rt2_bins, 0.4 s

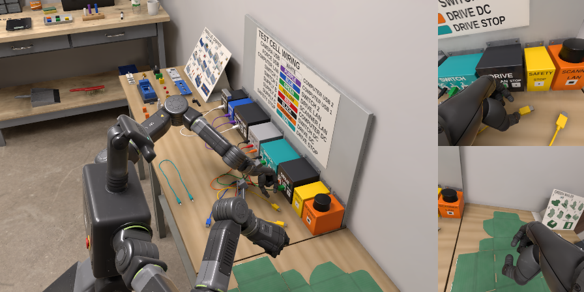R 418 -318 241, 13 22 -97, 87 -50 0, 8, tips 18 30 107, 18 64 108, 7 43 74, -10 41 66, -22 39 60. L 619 46 66, 16 -42 -89, -94 -35 0, 13, tips 15 -27 124, 15 -67 125, 6 -43 75, -10 -40 66, -21 -39 60. Base. Camera 4 -1016 1183, 28 75 -59, 94 -35 0

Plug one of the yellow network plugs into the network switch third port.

0 128 128 128 128 128 128 233 128 128 128 128 128 128 128 128 128 128 128 128 128 128 128 134 117 101 128 129 121 221 128 128 128 128 128 128 128 128 128 128 128 128 128 128 128 128 128 128
